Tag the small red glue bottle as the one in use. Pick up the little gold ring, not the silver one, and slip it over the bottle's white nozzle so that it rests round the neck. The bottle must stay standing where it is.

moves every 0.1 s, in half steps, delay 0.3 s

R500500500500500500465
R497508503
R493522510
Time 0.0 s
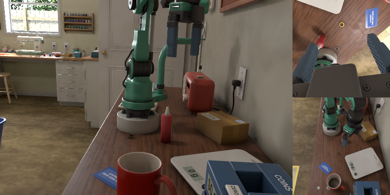C514 R522511388500600500433500426076

R485546519
R476572527
R472590534
R471600536
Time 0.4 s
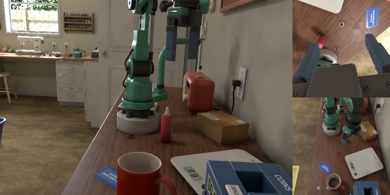C514 R520516390500600500433500426048

R474602533
R474602530
R478606526
R481608523
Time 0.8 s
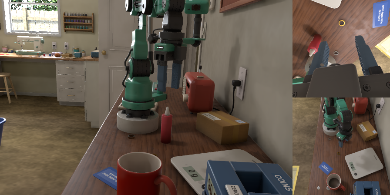C514 R515534396500600500433500426041

R485602519
R489592514
R494568509
R496548504
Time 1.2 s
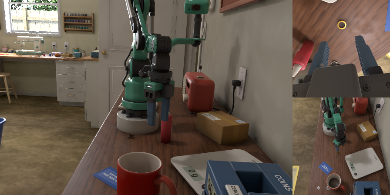C514 R510559402500600500433500426041

R499526501
hold
hold
R500502500
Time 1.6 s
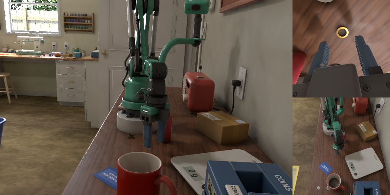C514 R509570403500600500433500426041

R500512497
R499522496
R499530499
R500530500
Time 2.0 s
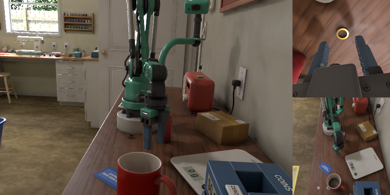C514 R509571403500600500433500426041

R500524500
R500516500
hold
hold
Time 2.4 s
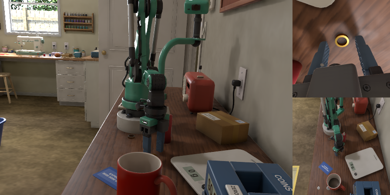C514 R509577403500600500433500426041

R501500499500500500460
hold
hold
hold
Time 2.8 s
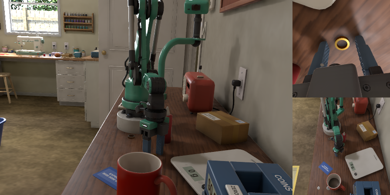C514 R509578403500600500433500426041

hold
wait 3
R499484501
R500464503
R503440508
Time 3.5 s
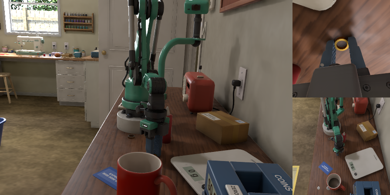C514 R509578403500600500433500426020

R506422514
R510414524
R513412535
R521418551
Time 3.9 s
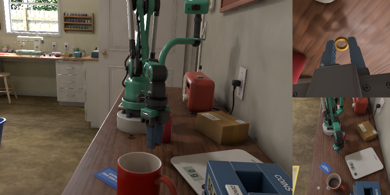C514 R509569404500600500433500426020

R528424569
R531444580
R531468580
R524492565
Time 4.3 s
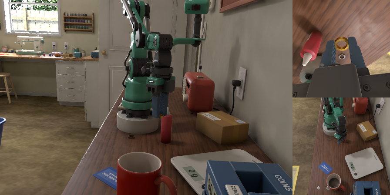C514 R513551412500600500433500426020

R516510541
R507514521
R503508508
R501502501
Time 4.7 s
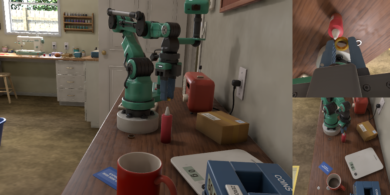C514 R518546428500600500433500426020

hold
hold
R500508500
R501516501
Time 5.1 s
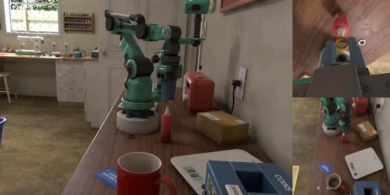C514 R519547429500600500433500426020

R501522501
R500526500
R500526500
R500524500
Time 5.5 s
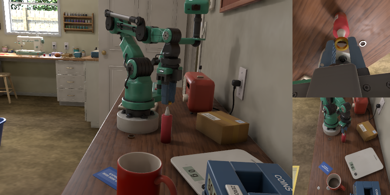C514 R519550429500600500433500426020

R500520500
R500516500
R500510500
R500506500
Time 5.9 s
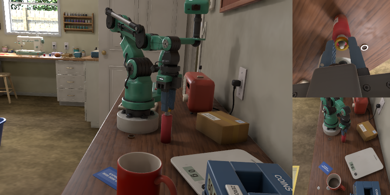C514 R519554429500600500433500426020

hold
hold
hold
R500500500500500500513
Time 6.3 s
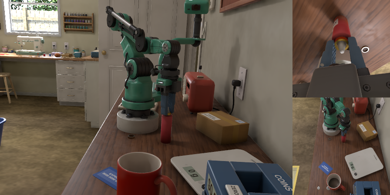C514 R519556429500600500433500426020

hold
hold
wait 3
R500494500500500500540
R500484500500500500540
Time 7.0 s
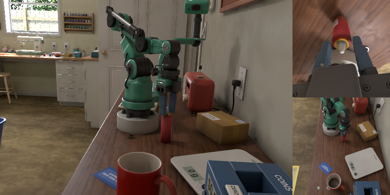C514 R519556429500600500433500426033

R500468500500500500522
R500450500
R500436500
R500430500
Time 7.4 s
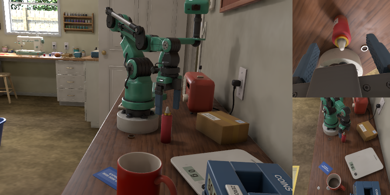C514 R519554429500600500433500426076

R500440500
R500460500
R500478500
hold
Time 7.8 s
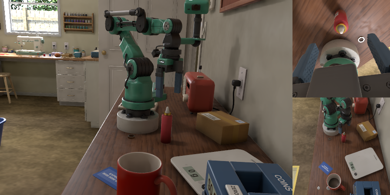C514 R519541429500600500433500426076

R500498500
hold
hold
hold
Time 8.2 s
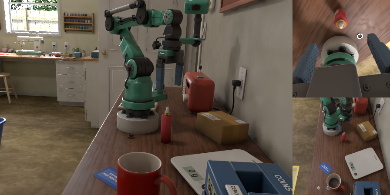C514 R519536429500600500433500426076

hold
hold
hold
hold
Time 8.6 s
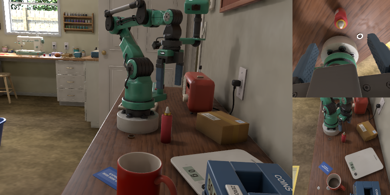C514 R519536429500600500433500426076

hold
hold
hold
hold
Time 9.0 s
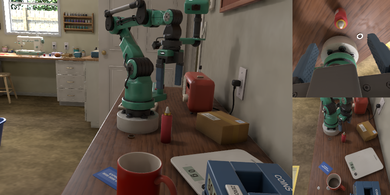C514 R519536429500600500433500426076

done
